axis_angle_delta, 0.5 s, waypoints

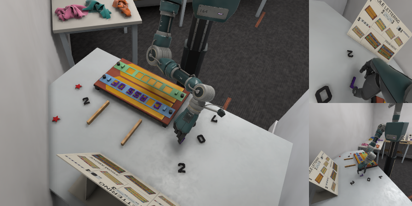R 574 2 18, 1 0 -100, 89 -46 1, 32, tips 15 14 125, 15 79 126, 6 43 74, -10 40 66, -21 39 59. Base. Camera 1084 -85 886, -60 -7 -79, -20 98 6

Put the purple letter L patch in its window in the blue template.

position: -0.1 0.0 -3.8; rotation: 0.58 0.67 -0.47 0.4; gripper: 3.2; thumb: 0.0 0.0 0.0; index: 0.0 0.0 0.0; middle: 0.0 0.0 0.0; ring: 0.0 0.0 0.0; little: 0.1 0.0 0.0
base: 0.0 0.0 0.0
